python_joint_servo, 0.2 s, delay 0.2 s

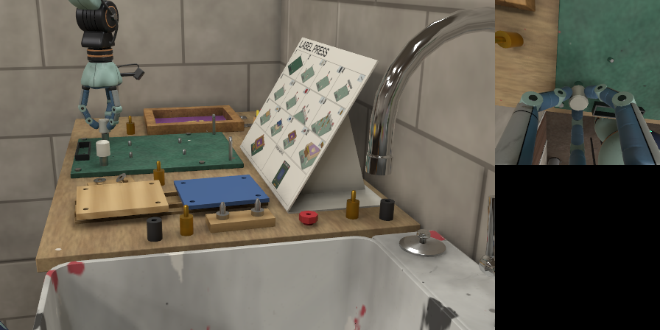R joints -61 26 114 -12 37 169, 197 396 60, 0 0 -100, -15 -99 0, 22, tips 0 -17 146, 17 10 146, -18 10 146. Torso joints 268. Base. Camera 543 -974 391, 0 95 -30, 100 0 1
arm.servo_j([-1.070, 0.456, 1.982, -0.206, 0.646, 2.957])
arm.gripper.move(0.022)
arm.move_thumb(0.000, -0.017, 0.146)
arm.move_index(0.017, 0.010, 0.146)
arm.move_middle(-0.018, 0.010, 0.146)
torso.move(0.268)
base.move(0.000, 0.000, 0.000)

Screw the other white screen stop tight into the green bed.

arm.servo_j([-1.071, 0.455, 1.983, -0.207, 0.646, 2.960])
arm.gripper.move(0.027)
arm.move_thumb(0.000, -0.021, 0.146)
arm.move_index(0.020, 0.012, 0.146)
arm.move_middle(-0.020, 0.011, 0.146)
